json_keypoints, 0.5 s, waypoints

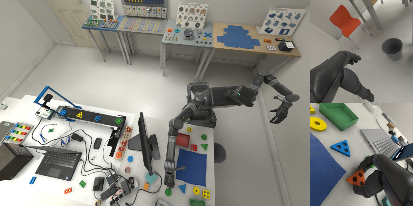R 715 -536 15, 0 0 -100, 100 -3 0, 44, tips 15 17 124, 25 75 125, 5 76 125, -10 40 59, -21 40 53. L 248 471 73, 0 0 -100, -91 42 0, 96, tips 15 12 123, 21 -106 124, 4 -106 125, -13 -107 122, -28 -104 102. Base. Camera 607 -620 1163, -47 -1 -88, 5 100 -3
{"right": {"points": [714.9, -535.6, 135.0, 682.8, -534.7, 15.1, 746.8, -536.8, 15.0], "thumb": [15.1, 16.6, 124.2], "index": [24.5, 75.2, 125.2], "middle": [5.5, 75.9, 125.1], "ring": [-9.7, 40.2, 58.7], "little": [-21.1, 39.8, 53.0]}, "left": {"points": [247.2, 471.1, 193.0, 195.3, 495.8, 72.7, 300.4, 446.8, 73.2], "thumb": [15.0, 12.0, 123.1], "index": [21.1, -105.7, 124.2], "middle": [4.0, -106.2, 125.3], "ring": [-12.5, -106.9, 121.5], "little": [-28.1, -104.4, 102.2]}, "base": [0.0, 0.0, 0.000]}

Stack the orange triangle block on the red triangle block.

{"right": {"points": [696.9, -497.1, 196.7, 672.1, -498.4, 76.7, 721.5, -496.0, 76.7], "thumb": [16.1, 31.4, 122.0], "index": [22.9, 67.1, 124.0], "middle": [5.8, 68.6, 122.9], "ring": [-9.6, 41.9, 56.7], "little": [-21.1, 40.6, 51.7]}, "left": {"points": [247.0, 471.2, 193.0, 195.1, 495.8, 72.7, 300.3, 446.8, 73.3]}}
